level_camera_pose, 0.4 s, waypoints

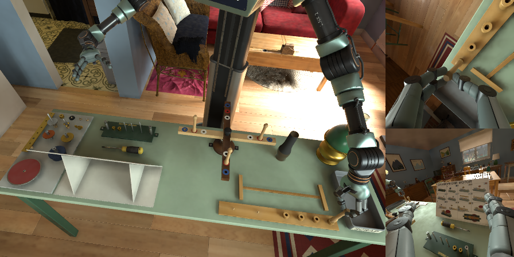R -401 598 808, 33 7 -94, -93 17 -32, 126, tips 0 -75 146, 12 74 147, -12 74 147. L 595 780 298, 15 93 -33, -37 36 86, 8, tips 0 13 145, 12 -13 146, -12 -12 146. Base. Camera 916, 4 76 64, 100 -5 0
R400649452533507406407517468126t500500500i500500500m500500500 L649695324515593467463536586008t500500500i500500500m500500500 B500500500

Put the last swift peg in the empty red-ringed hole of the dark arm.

L642687328507593464482536591000t500491497i500507498m500507497
